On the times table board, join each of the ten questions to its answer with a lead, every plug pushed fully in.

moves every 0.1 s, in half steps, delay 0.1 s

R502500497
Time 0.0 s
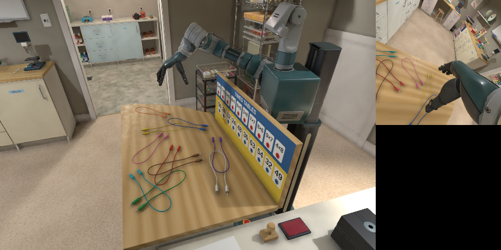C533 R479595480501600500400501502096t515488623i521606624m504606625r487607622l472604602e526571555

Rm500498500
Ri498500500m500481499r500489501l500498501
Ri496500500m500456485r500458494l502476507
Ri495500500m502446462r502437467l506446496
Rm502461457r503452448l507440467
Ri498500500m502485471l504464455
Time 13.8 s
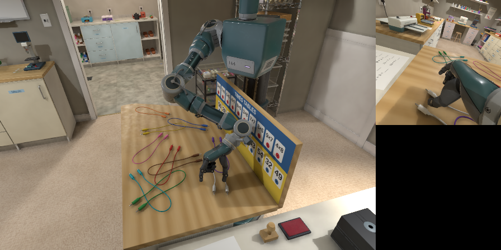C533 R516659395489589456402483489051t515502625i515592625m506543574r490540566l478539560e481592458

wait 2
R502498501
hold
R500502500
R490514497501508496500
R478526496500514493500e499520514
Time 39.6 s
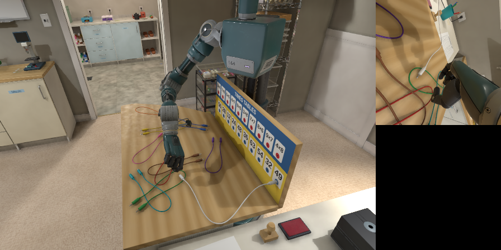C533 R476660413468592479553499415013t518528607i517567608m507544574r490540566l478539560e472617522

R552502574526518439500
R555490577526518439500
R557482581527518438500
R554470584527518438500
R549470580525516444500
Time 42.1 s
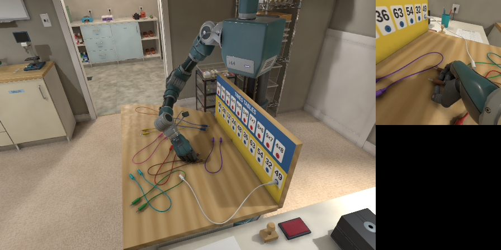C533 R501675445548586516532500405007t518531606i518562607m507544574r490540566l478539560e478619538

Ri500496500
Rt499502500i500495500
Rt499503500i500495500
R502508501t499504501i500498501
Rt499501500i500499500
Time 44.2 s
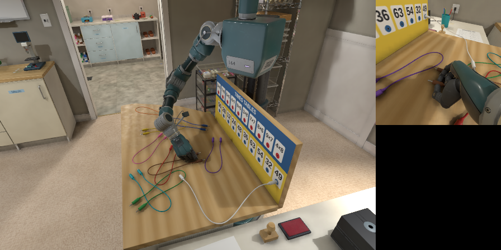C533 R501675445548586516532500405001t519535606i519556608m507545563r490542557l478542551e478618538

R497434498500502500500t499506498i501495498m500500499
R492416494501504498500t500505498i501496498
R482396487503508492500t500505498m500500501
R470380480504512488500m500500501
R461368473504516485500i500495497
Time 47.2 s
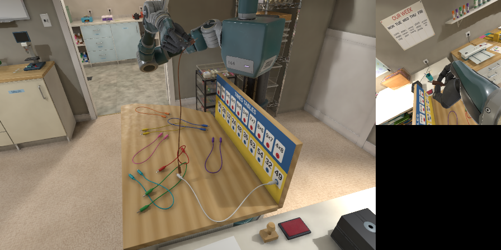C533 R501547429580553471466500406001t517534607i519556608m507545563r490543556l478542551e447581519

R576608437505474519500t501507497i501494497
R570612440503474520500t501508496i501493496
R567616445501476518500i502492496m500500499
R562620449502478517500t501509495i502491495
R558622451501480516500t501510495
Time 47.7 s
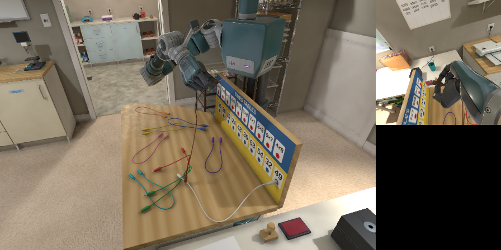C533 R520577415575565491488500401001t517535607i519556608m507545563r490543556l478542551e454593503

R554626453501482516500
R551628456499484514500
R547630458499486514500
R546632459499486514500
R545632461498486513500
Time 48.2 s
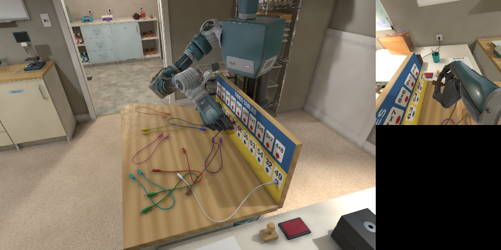C533 R533610403567574504505500400001t517535607i519556608m507545563r490543556l478542551e465605494

R543632463498486513500
R543634463499486512500
R549622469499488512500
R557598481498492509500
R560568493497496508500
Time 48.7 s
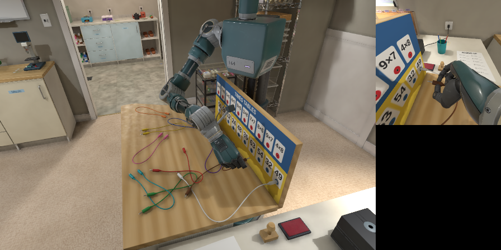C533 R544644395558581511518501402001t517535607i519556608m507545563r490543556l478542551e478614487

R559542502
R547524508499500502500
R532512507t501507496i500494496
R519504505t501505498i500496498
hold
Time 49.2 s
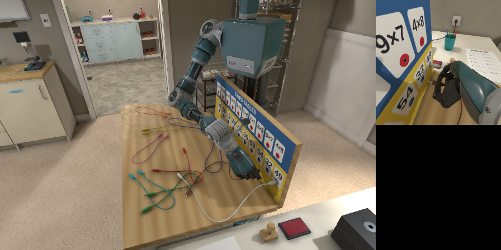C533 R557655395555583512521500402001t517535607i519556608m507545563r490543556l478542551e486619485

R506500502m500500501
hold
hold
hold
hold
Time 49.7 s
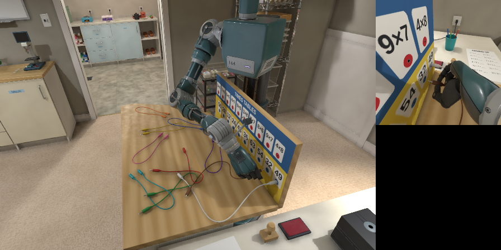C533 R558655395555583512520500402001t518534607i518556608m507545563r490543556l478542551e487620485

R506504499500506500500
R508508499500512500500
R511506498500510500500e506506505
R510502500
R509500502499502502500
R510500503
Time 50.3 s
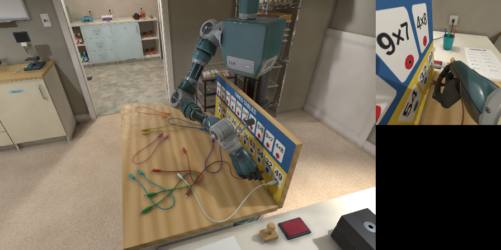C533 R560656395556583509515500401001t518534607i518556608m507545563r490543556l478542551e488621486

R512498504
R512496504
R510494503
R510494503
R509494502t500506497i501495497
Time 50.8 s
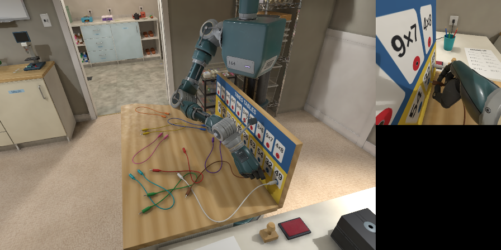C533 R562656395555583508514500401001t518534607i518556608m507545563r490543556l478542551e490622486

Ri501494497
Rt501507496i501493496
Rt502508496i501492496m500500499
R506500502t503511494i502490494m499500500
R515500504501502498500t504518490i504484490m500500501r500500501l500500501
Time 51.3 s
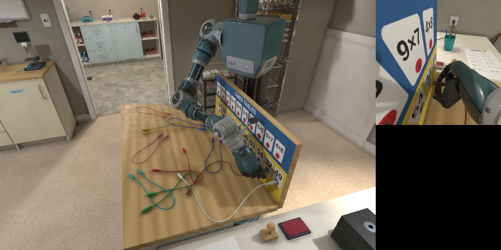C533 R562655395555583508514500401001t516535606i519556608m507545563r490543556l478542551e490622486

R522500507502506497500t504522486i504481487m500500501
R528500509502506494500r499500500
R530498507502506494500t504522486i504480486m500500499r500500499l500500499
R531498509501504496500
R534498508500504497500
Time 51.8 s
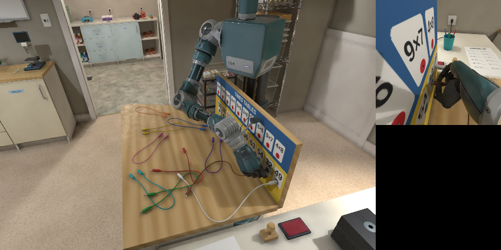C533 R564655396558581506510501400000t515536606i519556608m506545564r490543557l478542551e492624488

R531500509500502497500
hold
R513500502500496500500
R503500500500494503500
R501500498
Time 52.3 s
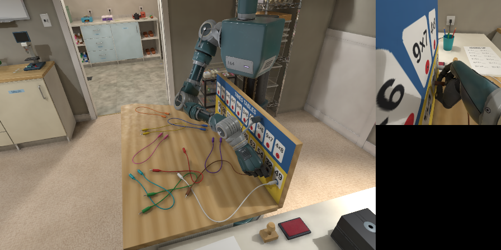C533 R566655397559580505508501400000t513536605i519556608m507545563r490543556l478541551e493625489

Ri504479485
hold
hold
R503500500 B500500500
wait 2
R503500500
hold
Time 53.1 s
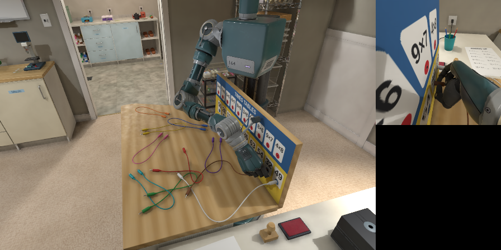C533 R565655397558581507510501401000t513536606i519556608m507545563r490543556l478541551e492624488

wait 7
Rt507522486
Rt506517491i503485489m500500502r500499502l501500501
Rt505504497i501498496m500499506r500497503l501499503
Rt504494500i499508499m500499510r500498508l500499505
Rt503492501i498510500m500499508r500499505l500499504
Rt502491502i498510501m500500505r500500504
Rt500496500i499504500r500500504l500500502
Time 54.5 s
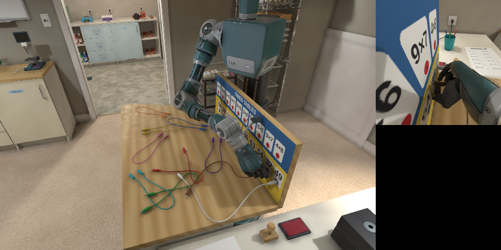C533 R566655397558581506510501401007t517531606i518563607m507543572r490540563l478540555e492624488

Rm499501502r500500504
R500500500t500501500i500499500r499500505l500500502
R490490497t500501500l501499503
R472478494r500501502l501500501
R447462497499496502500l501499501
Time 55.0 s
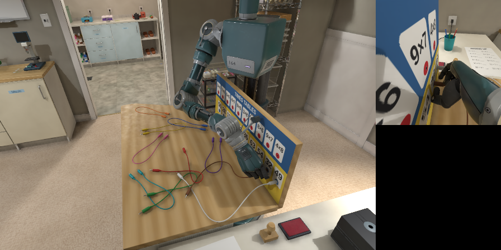C533 R565654396558581507510501401013t518527607i517567608m506544574r490540568l478540559e492623488

R427454507499490502500r500500498
R410458532500480503500r500500498
R404472557500470503500r500500498
R400478572500464503500
R399480577499460502500r500500499
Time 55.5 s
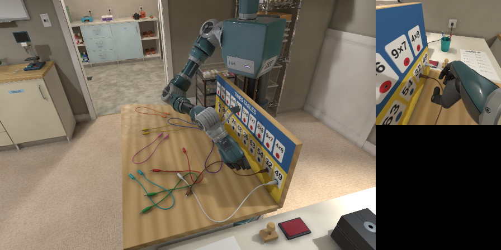C533 R545645402555582513523501403012t517528606i517567608m506544575r490540567l479539560e476615492

R399482577499460502500
R400484575499462502500
R400488575500462503500
R399492577500460503500
R399496577500460503500
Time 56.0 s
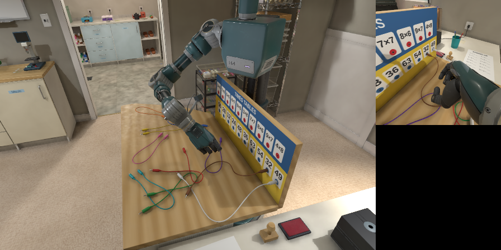C533 R518640422546584529553500415012t517528606i517567608m506544575r490540566l479539560e461605506

R399502577499460502500
R399508577499460502500
R399510577499460502500
R400514575500460503500
R402520576500460503500e484474515
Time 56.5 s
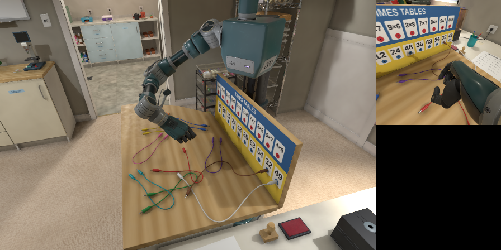C533 R490641442532585541579499438012t517528606i517567608m506544575r490540566l479539560e455597515

R402524576499462502500e485474514
R403526575499462502500
R419528564499468502500
R435530549499476502500
R456528535502484501500
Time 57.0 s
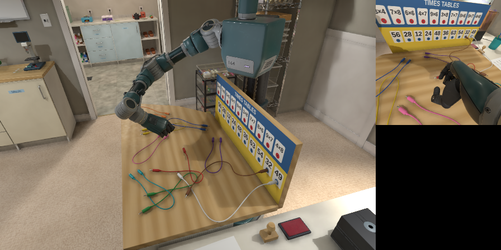C533 R465647461517587547594499467012t517528606i517567608m506544575r490540566l479539560e452592519

R473522522502488501500
R490512510
R499504504
hold
hold
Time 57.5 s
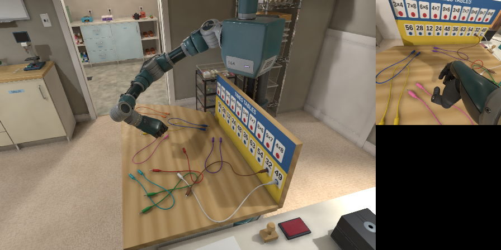C533 R457651466513587548597499475012t517528606i517567608m506544575r490540566l479539560e452592519

hold
R503492500e498490499
R503478500e498476499
R503460500e498462499
R503448500e499456502
R503448500e499456502
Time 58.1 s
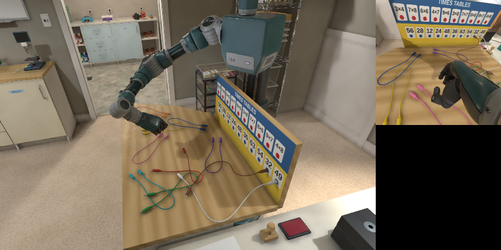C533 R457646466513587548597500475012t517528606i517567608m506544575r490540566l479539560e452588519

R503454500e500460500
R503460500e501462498
R503460500e501460498
R503458500e501458498
R504458501e501458498
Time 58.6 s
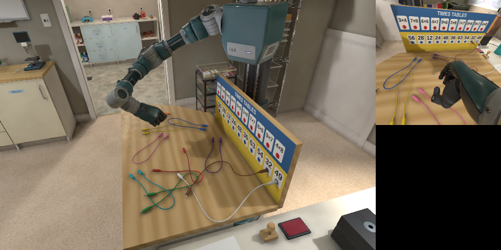C533 R457634466513587548597500475012t517528606i517567608m506544575r490540566l479539560e452577519

R504464501e501460498
R503476500e502468497
hold
hold
hold
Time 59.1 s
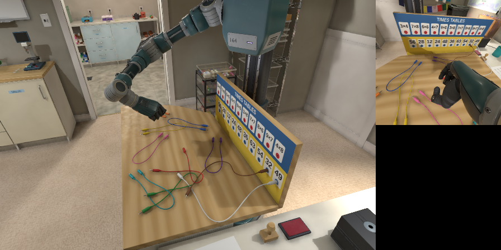C533 R457628466513587548597499475012t517528606i517567608m506544575r490540566l479539560e452568519

hold
hold
B501501503
B503503512
B505506527
B508510543
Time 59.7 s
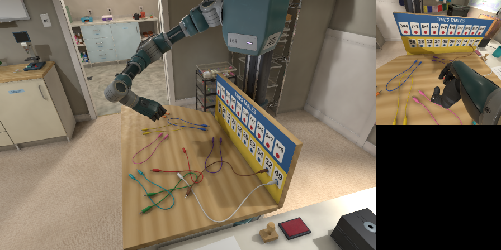C533 R458628465512587548597500476012t517528606i517567608m506544575r490540566l479539560e452568517

B511514557
B514516566
B515518573
B515518576
B515519575
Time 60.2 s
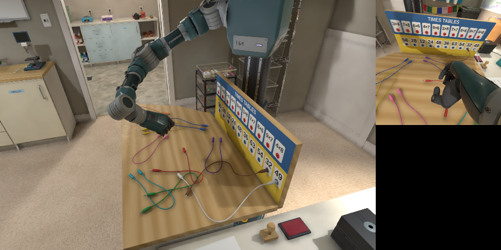C533 R468628433502587550600499496012t517528606i517567608m506544575r490540566l479539560e452568484

B514517571
B513516564
B510513554
B508510541
B505506527
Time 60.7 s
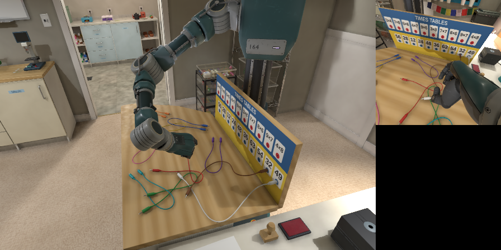C533 R489628401490587549598500521012t517528606i517567608m506544575r490540566l479539560e461568446

hold
hold
hold
hold
hold
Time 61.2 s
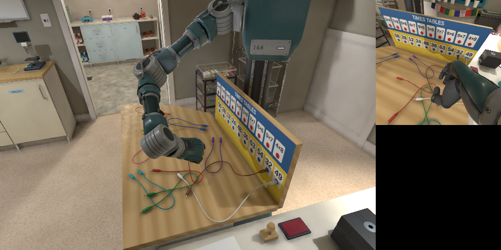C533 R494628396488587548597500525012t517528606i517567608m506544575r490540566l479539560e463568439

hold
hold
hold
hold
R491510508500488500500
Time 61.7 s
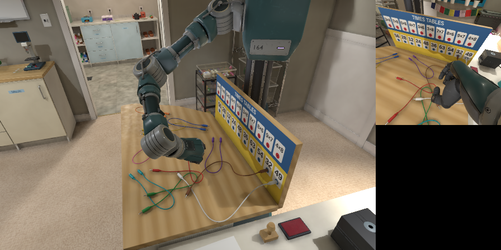C533 R494628395488587548597500525012t517528606i517567608m506544575r490540566l479539560e464568439

R479526517500476500500e503494490
R465542526500462500500e501490488
R453552535499450502500e501494488
R443562542499440502500e501494488
R436566547500434500500e501496496
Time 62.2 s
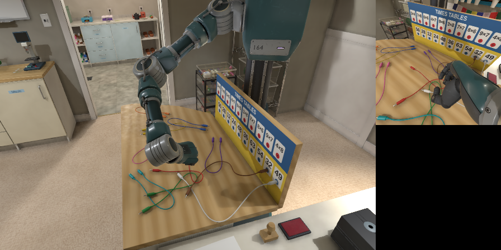C533 R485638401474587542585500553012t517528606i517567608m506544575r490540566l479539560e464567437

R434566548500432500500e500502503
R434566548499432502500e498508513
R434564548499432502500e493506520
R436562547499432502500
R447558540500442500500
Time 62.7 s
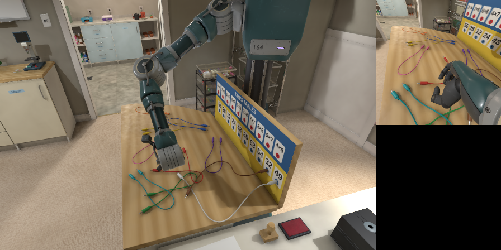C533 R466655412454587519539500592012t517528606i517567608m506544575r490540566l479539560e463568439

R459552531500456500500
R473540519499472502500
R486528512499484502500
R495514506
R500504503500498500500
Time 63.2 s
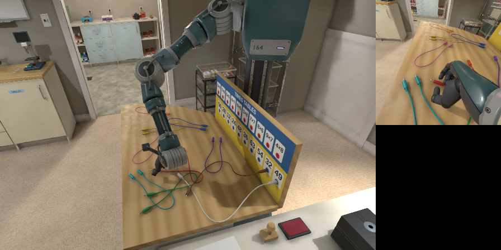C533 R457666418450586505509500600012t517528606i517567608m506544575r490540566l479539560e463570443

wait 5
R503498502
hold
hold
hold
R502504507500502500500
R504512518500504500500
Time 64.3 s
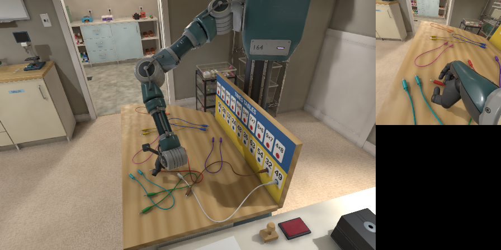C533 R457667418450587505509500600012t517528606i517567608m506544575r490540566l479539560e463570443

R505520524500504500500
R504524518
R504524508500502500500
R503520502
R503516502
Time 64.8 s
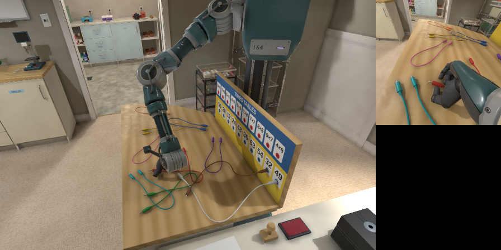C533 R457672421450587506512500599012t517528606i517567608m506544575r490540566l479539560e464573444

R502512501
R503508500t500505500i501495500
hold
R502502501i500495500
R502504501i500495500
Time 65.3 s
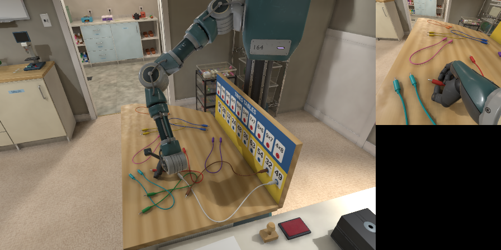C533 R458674421450587506512500599007t518532606i518563608m506544575r490540566l479539560e466575443

Ri500495500
R502504501t499502500i500495500
Rt499503500i500495500
R502506501t499503500
Rt499501499i500498499m500500499
